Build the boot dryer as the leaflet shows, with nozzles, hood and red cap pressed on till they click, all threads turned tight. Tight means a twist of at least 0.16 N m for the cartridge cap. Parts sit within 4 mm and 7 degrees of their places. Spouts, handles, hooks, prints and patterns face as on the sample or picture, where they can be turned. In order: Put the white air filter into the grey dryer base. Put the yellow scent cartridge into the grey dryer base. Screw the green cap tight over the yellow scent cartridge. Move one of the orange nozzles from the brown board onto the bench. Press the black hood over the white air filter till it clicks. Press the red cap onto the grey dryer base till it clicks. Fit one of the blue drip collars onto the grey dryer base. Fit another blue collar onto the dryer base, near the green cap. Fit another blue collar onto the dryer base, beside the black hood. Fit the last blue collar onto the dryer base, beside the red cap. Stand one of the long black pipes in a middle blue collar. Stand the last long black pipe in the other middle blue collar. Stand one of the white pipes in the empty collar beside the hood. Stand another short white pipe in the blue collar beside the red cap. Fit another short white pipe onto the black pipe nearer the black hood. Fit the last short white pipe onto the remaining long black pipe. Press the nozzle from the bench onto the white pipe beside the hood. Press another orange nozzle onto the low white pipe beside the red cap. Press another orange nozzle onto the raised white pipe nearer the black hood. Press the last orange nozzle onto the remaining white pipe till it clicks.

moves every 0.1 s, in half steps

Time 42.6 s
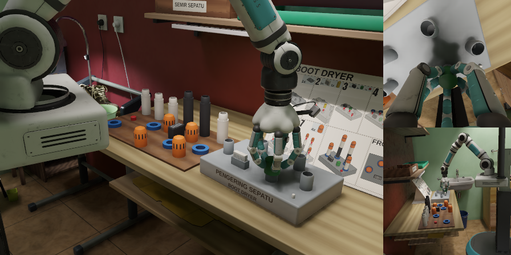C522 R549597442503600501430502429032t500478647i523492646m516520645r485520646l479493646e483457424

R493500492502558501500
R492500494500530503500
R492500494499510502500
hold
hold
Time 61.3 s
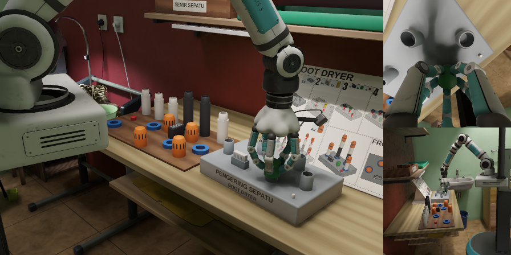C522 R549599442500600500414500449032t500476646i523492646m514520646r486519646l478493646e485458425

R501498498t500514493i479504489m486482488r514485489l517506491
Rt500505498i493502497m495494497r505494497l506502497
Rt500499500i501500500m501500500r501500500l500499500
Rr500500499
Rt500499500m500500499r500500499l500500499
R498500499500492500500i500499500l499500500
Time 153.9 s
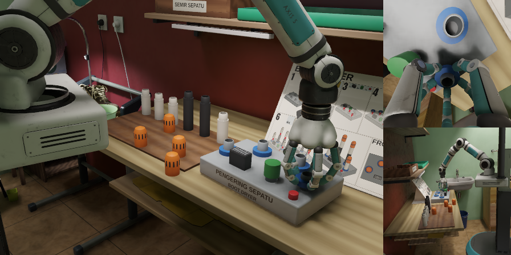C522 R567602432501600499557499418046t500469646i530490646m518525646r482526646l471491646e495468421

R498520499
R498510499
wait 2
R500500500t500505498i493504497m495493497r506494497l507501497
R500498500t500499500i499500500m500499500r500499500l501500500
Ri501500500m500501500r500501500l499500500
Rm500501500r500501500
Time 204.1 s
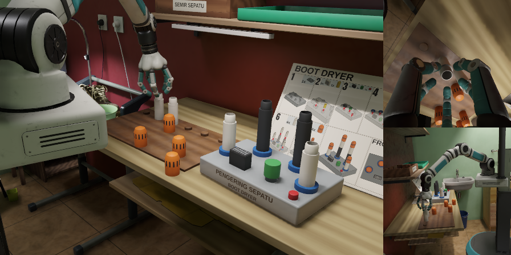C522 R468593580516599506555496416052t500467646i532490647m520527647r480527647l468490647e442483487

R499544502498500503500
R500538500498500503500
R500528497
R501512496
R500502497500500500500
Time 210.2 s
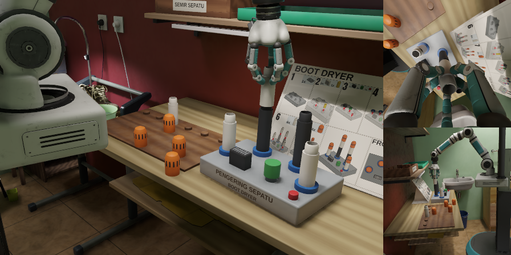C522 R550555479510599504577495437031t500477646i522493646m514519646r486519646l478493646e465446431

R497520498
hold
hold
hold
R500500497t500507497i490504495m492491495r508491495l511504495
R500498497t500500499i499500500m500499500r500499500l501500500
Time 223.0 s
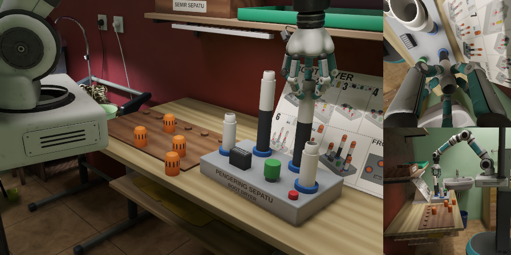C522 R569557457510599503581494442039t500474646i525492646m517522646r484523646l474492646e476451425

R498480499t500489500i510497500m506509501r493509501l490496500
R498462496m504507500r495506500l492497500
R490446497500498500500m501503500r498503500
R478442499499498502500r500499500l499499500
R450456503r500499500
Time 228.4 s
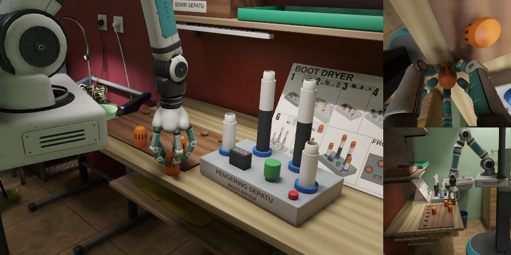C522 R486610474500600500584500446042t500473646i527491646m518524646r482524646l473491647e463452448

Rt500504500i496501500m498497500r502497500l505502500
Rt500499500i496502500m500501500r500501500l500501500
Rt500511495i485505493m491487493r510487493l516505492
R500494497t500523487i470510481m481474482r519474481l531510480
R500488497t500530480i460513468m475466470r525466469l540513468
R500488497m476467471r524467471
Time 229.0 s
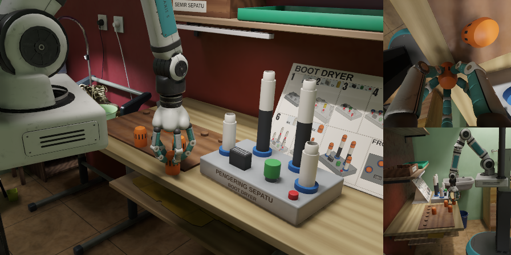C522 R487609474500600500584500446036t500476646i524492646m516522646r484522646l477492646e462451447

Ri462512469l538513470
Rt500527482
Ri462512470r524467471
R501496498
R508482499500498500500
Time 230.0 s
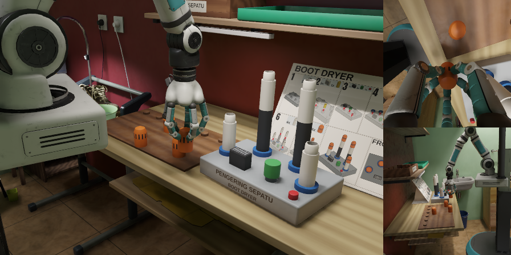C522 R497590475500600501590500455036t500477645i524493646m516522645r484522645l477493645e456444437

R554408505498484499500
R556410505498484499500
R561414506500484500500
R567422508501482498500
R572438511501482498500
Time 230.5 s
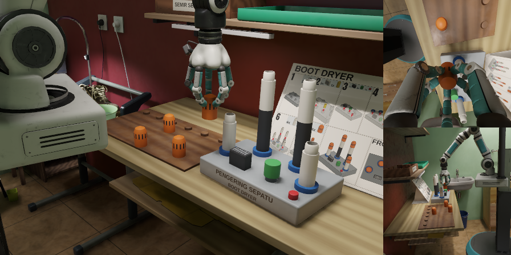C522 R512569477501600501595499469036t500477645i524493646m516522645r484522645l477493645e451440429

R573458512501484498500m475467470r525467471l537513471
R561488508498488499500
R541508506498492499500
R519510502
hold
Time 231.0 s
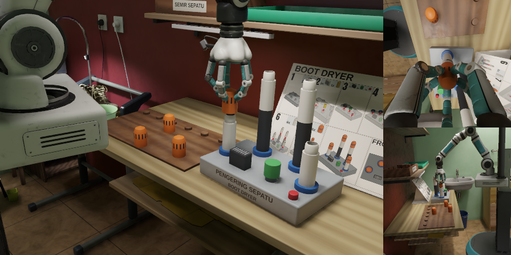C522 R525566480501600500598499478036t500477645i524493646m516522645r484522645l477493645e457443431

R500498497
hold
hold
R502506497
R502514497
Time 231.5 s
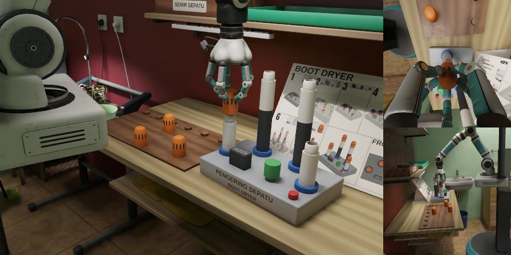C522 R526567480502600500598498478036t500477645i524493646m516522645r484522645l477493645e458443432

R502522497
R500526497
R500524497
R500520497
R500512497
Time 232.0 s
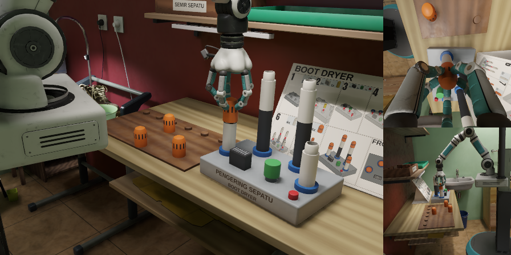C522 R526573480502600500598498478036t500477645i524493645m516522645r484522645l477493645e461445434

hold
Rt500526483r526468470l537514471
R498506499
R498508499
R500516497502498501500
R500526497
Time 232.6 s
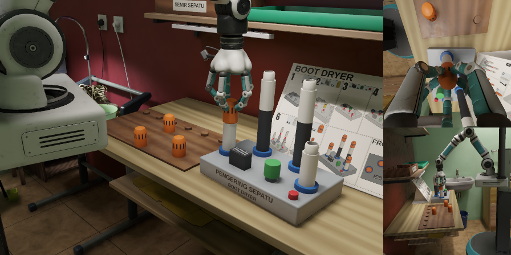C522 R526574480501600501598499478036t500477645i524493645m517522645r485523645l477493645e462445434

R500528497t500527482m476467471r523467471l538512470
R497536498
R498538499
hold
hold
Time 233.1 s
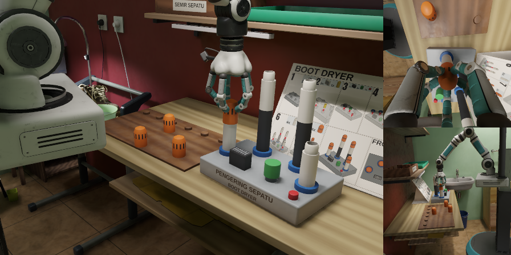C522 R526574480502600502598498479036t500477644i523493645m516522645r484522645l477493644e462446434

R498518499t500514493i479507489m486481489r513481489l521507489
R498500499t500501500i499500500m500499500r501500500l501500500
R498498499t500499500i499500500m500500501r501500500l501500500
Ri500500499m500500499r500500499l500500499
Rt500500499i500500499m500500499r500500499
Rt500500499l500500499
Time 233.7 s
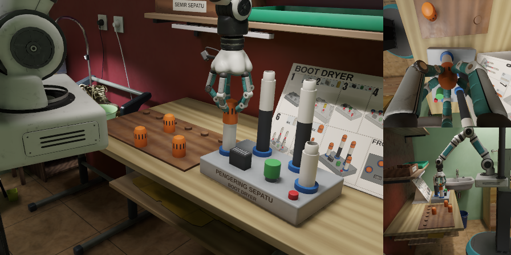C522 R526574480501600501598499479041t500475645i526492646m518524646r483524645l475492645e461445434

Rt500495500i504499500m502503500r498503500l496499500
R500496497t500490501i508497501m504506501r496506501l491497501
R500482497i508497501m504506501r495506502l491497502
R500464497t500495501m502503500r497503501l494498501
R493450500t500498501i502499500m500500501r499500500
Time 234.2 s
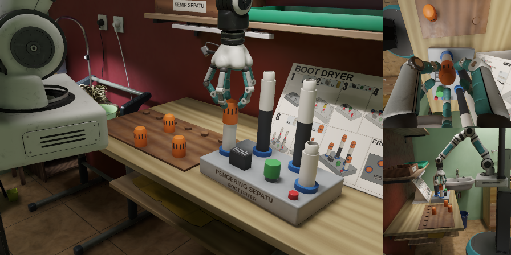C522 R526569480501600501598499479057t500465646i534489646m522530646r478530646l466489646e460444433

R479448504500498500500m499499500r501499500
R455468514498496499500
R433494522497496500500
R423524530499494502500
R424546535502492501500
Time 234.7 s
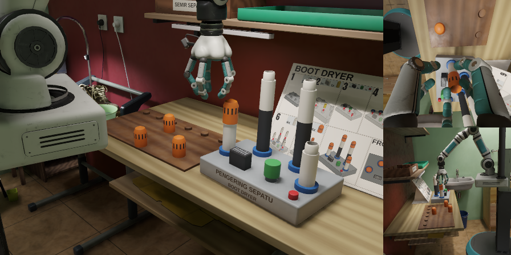C522 R511567486501600500598499483055t500464646i534489646m521529646r479529646l465489646e451441431

R430564537502492501500
R436570535502494501500
R443576532500494503500
R449580532502492501500
R456582529502492501500
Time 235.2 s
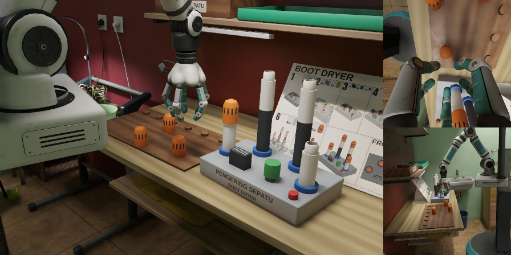C522 R495587496501600500599499490055t500464646i534489646m521529646r479529646l465489646e454446443

R463578522
R476564515502496501500
R488544506
R494522501
hold
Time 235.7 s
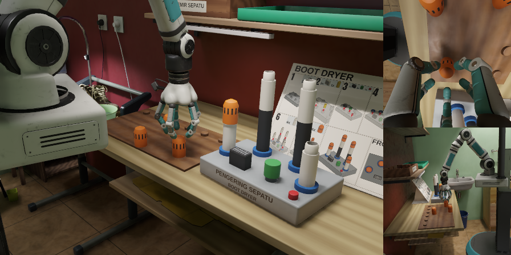C522 R491600499500600500600500492055t500464646i534489646m521529646r479529646l465489646e458452453

hold
hold
R500514497
R497530498
R497534498498500499500
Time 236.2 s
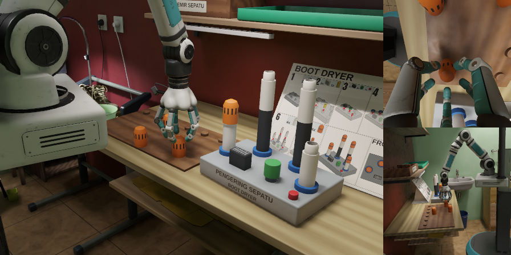C522 R490605499500600500600500492055t500464646i534489646m521529646r479529646l465489646e459454455

R500528497
R500516497
hold
hold
R500500497t500501500i499500500r501499500l501500500
Rt500504500i496501500m497497500r502496500l504501500
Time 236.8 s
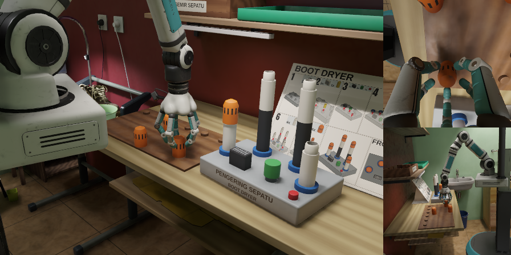C522 R491608499500600500600500492055t500464646i534489646m521529646r479529646l465489646e461457457

R500500497t500504500r502496500
Rt500504500i496502500m498497500r503496500l504501500
Rt500504500i496502500m498496500r503496500l504501500
Rt500504500i496501500m498496500l504501500
Rt500504500i496501500m498497500r503496500l504502500
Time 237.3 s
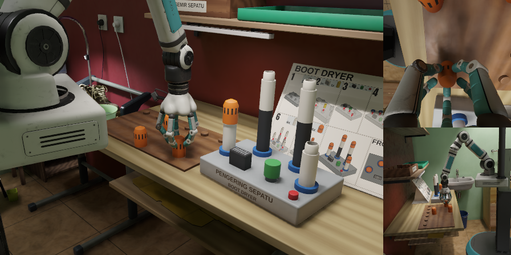C522 R491608499500600500600500492041t500472646i528491646m517523646r483523646l472491646e461457457

Rt500504500i496501500m497497500r503496500l504502500
Rt500499500i498501500m497496500r501500500l504502500
Rt500499500i501500500m500501500l504501500
R498492499t500513494i484505492m491487492r511486491l515505492
R498486499t500525487i468510480m481474480r520473479l530510480
Rt500532480i459513468m475466468r525465468l539513468
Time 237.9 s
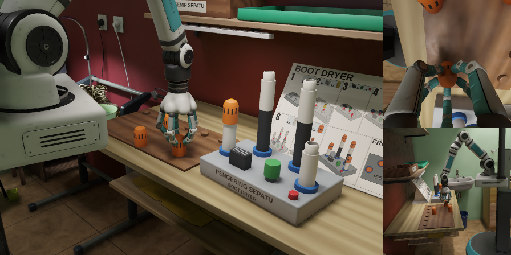C522 R491607499500600500600500492036t500474646i526492646m516521646r486521646l476493646e460456456

Rt500530481m475466470l538512471
R500498497i460513469m475467470r524466470
hold
R501494496
R505484484501498498500
R511472466
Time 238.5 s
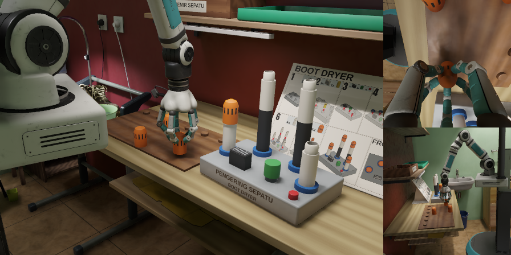C522 R491604497501600500600499493035t500475646i525492646m516521645r486520645l477493645e460455455

R519454444502498497500
R528438429504498495500
R533430420504498495500
R535430416502498497500
R541432418502498497500
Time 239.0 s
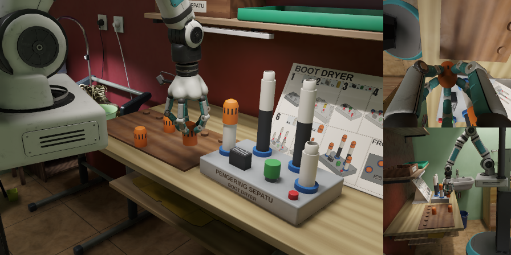C522 R500588478504600504600496494035t500475646i525492646m516521645r486520645l477493645e455443437

R547434420502498497500
R557440423
R569446427
R580454433500500500500
R588462439
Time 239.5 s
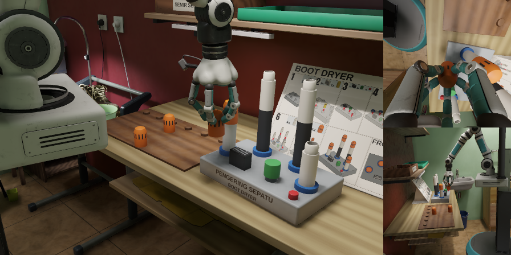C522 R518574459505600506600495495035t500475646i525492646m516521645r486520645l477493645e450439423

R593468442499500502500
R596470445496500502500t500530481l536512473
R598472446496500502500
R597474447498500503500
R597476447
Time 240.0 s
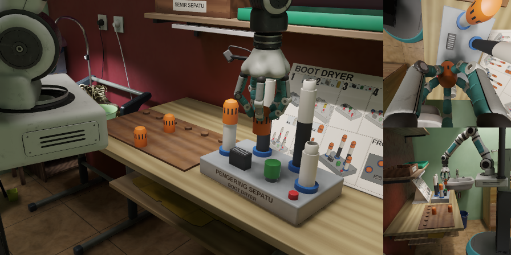C522 R541567446502600504600498496035t500475646i525492646m516521645r486520645l477493645e462443420

R597478447499502502500
R596484449496502502500
R590492453496500502500
R569504462
R545512474499500502500
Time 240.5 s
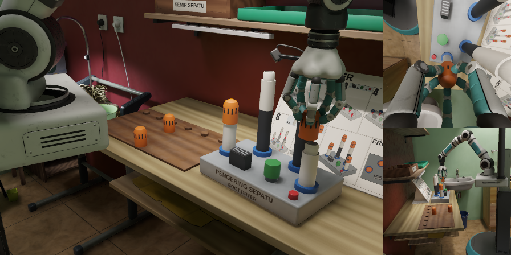C522 R566565433499600502600501495035t500475646i525492646m516521645r486520645l477493645e478451418

R520510487
hold
R497498500
hold
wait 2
R497498500
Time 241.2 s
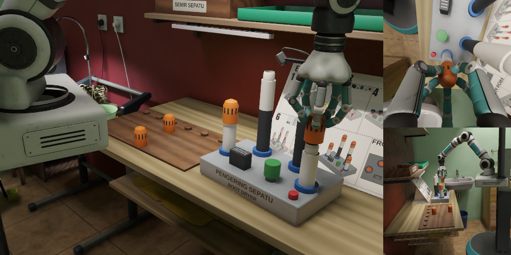C522 R568566432499600502600501495035t500475646i525492646m516521645r486520645l477493645e481453417

hold
R497498500
hold
hold
R497506498
R497514498498500499500
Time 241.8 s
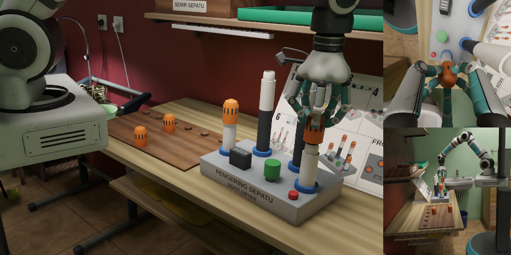C522 R568566432499600502600501495035t500475646i525492646m516521645r486520645l477493645e481453418

R497520498
R498524499
R498524499
R497518498
R498512499
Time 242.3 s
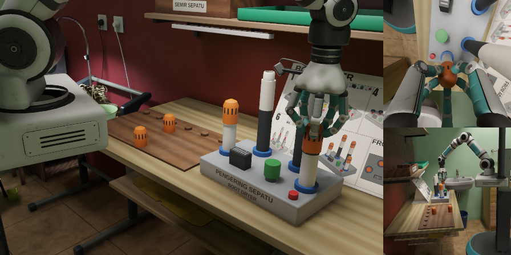C522 R567572432499600501600501495035t500475646i525492646m516521645r486520645l477493645e483455418

hold
hold
R498516499
R498526499
R498532499
